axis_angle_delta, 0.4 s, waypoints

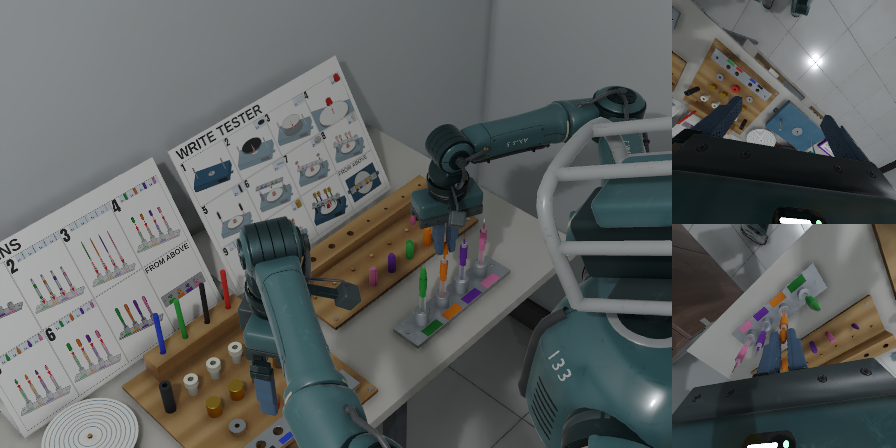R 334 -365 1005, 0 0 -100, 83 57 0, 10. L 452 110 1203, 0 0 -100, 0 100 0, 110. Base. Camera 144 819 2134, 23 -71 -67, -96 -27 -4

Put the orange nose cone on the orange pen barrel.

right position: 0.0 -0.1 -1.1; rotation: 0.18 -0.98 0.07 0.1; gripper: 0.7
left position: 0.0 0.0 0.0
base: 0.0 0.0 0.0
